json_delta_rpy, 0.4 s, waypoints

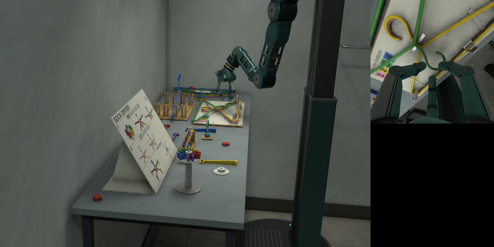R 307 -297 939, -7 2 -100, -99 -11 6, 32, tips 0 -24 153, 21 12 153, -21 12 153. Base. Camera 278 2037 1528, 10 -95 -30, -99 -11 1

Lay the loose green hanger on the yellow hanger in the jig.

{"arm": {"position": {"x": 99.8, "y": 47.8, "z": -7.3}, "rotation": {"roll": 5.5, "pitch": 7.0, "yaw": 26.8}, "thumb": {"thumb_x": 0.0, "thumb_y": 0.2, "thumb_z": 0.0}, "index": {"index_x": 0.2, "index_y": -0.1, "index_z": 0.0}, "middle": {"middle_x": 0.6, "middle_y": -0.7, "middle_z": -0.1}}, "base": {"forward": 0.1, "left": 0.0, "turn_left": 0.0}}
